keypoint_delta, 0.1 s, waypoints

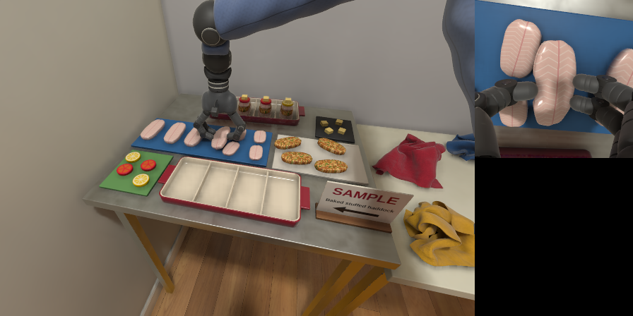R -57 451 614, -1 100 -1, -98 -1 17, 42, tips 0 -32 159, 15 33 160, -15 32 160. Base. Head -2 41. Camera 474, 0 67 75, 100 0 0

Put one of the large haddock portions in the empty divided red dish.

R484470466486499502517500497t500505498i500496499m500496499 B500500500 E501500
